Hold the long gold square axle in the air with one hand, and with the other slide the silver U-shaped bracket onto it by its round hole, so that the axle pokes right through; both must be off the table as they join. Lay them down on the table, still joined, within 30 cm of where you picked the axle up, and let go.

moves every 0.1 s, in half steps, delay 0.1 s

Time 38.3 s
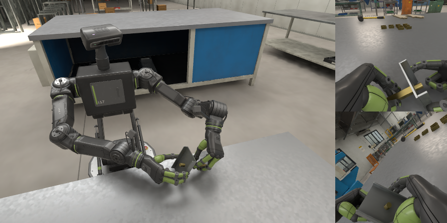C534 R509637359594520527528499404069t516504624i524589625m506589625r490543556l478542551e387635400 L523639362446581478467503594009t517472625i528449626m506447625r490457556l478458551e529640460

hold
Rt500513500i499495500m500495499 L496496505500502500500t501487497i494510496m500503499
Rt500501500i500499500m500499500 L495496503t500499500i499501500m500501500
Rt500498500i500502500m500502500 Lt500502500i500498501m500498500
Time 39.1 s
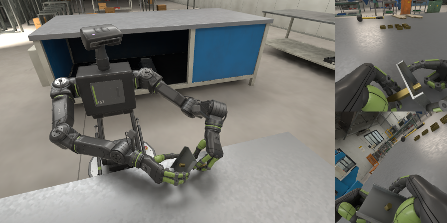C534 R509637359594520527528499404079t515499624i524594626m506594625r490542557l478542551e387635400 L522638363446581479468503595018t517477625i528445627m506443625r490457556l478458551e529640460

R495498503i500505499r500499504l500500504 L499496510t499500499i498488499m500490500r500501506l501501505
R487494500l500500502 L502488510t499496500i498498500
R477486496t500501500r500500502l500500502 L509478508t499496500r500499504l500500502
R461472493i500501500r500500502 L519464511501500498500r500500502l500500502
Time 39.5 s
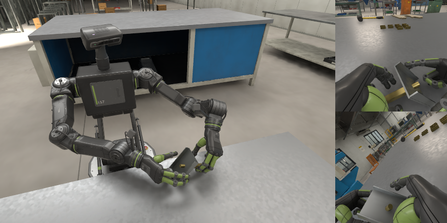C534 R508637359594520527528499404096t515488623i524603625m506605625r490541562l478540556e386635400 L523638365446581479468504595041t516482624i525425625m506426625r490459563l479461556e529640461

R451458490499500504500t500501500r500500502 L525448514503500497500i499501500r500500502
R452436491495500515500r500500502l501500502 L525430511502500491500r500501501l500500502
R458418493492500522500r500500502 L521418510505500485500r500501501
R466418497493498523500r500500502 L513420509507500482500l501500501
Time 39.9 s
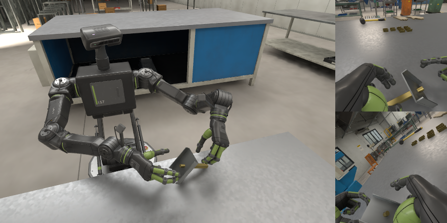C534 R499629356593525526528499404096t515489623i524605625m506605625r490541564l478540558e378630396 L528627367448583480468503595040t515481624i524426625m506426625r490459565l478461558e531633460

R473430498495498522500l500499501 L506430505507500482500
R481450497494500516500 L500450503506500487500
R487466500497500510500 L500466503503500490500
R493482502 L500482503
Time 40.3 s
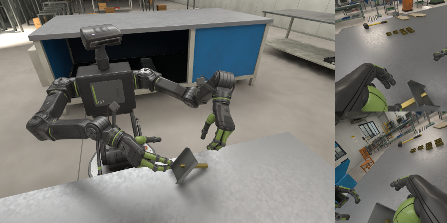C534 R493615355588540525528498404096t515489623i524604625m506605625r490541566l478539560e375616394 L531613368459590484468502595039t515481624i524426625m506426625r490460566l479461559e530620455

R497492500499500502500
R499498502
hold
hold
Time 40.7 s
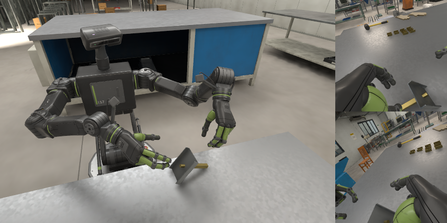C534 R492613354587543525528498404096t515489623i524604625m506605625r490541566l478539560e375613394 L531611368461591485468502595039t515481624i524426625m506426625r490460566l479461559e529618454

hold
hold
hold
hold
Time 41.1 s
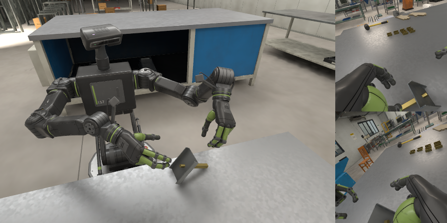C534 R492613355587543525528498404096t515489623i524604625m506605625r490541566l478539560e375613394 L531611368461591485468503595039t515481624i524426625m506426625r490460566l479461559e529618454

hold
hold
hold
hold
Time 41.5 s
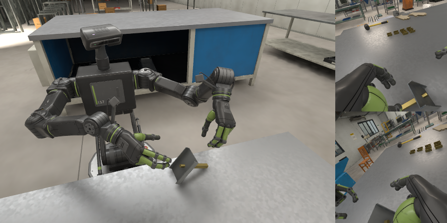C534 R492613355587543525528498404096t515489623i524604625m506605625r490541566l478539560e375614394 L531611368461591485468503595039t515481624i524426625m506426625r490460566l479461559e529618454

done
